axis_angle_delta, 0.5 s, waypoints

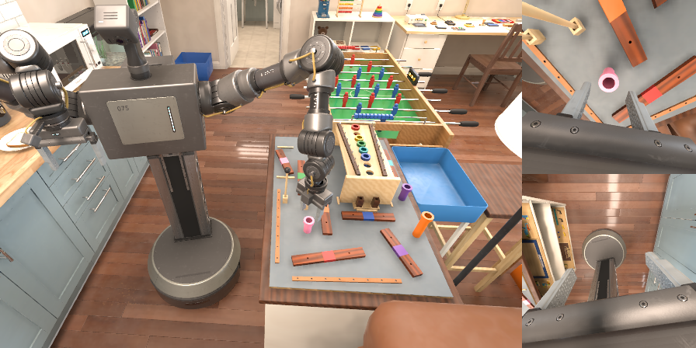R 358 -146 381, 0 0 -100, 0 -100 0, 110. L 420 510 119, 0 0 -100, 85 53 0, 56. Base. Camera 1014 237 866, -73 12 -67, 17 99 0

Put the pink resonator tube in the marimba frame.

right position: 0.0 0.0 0.0
left position: -0.1 0.1 -4.2
base: 0.0 0.0 0.0
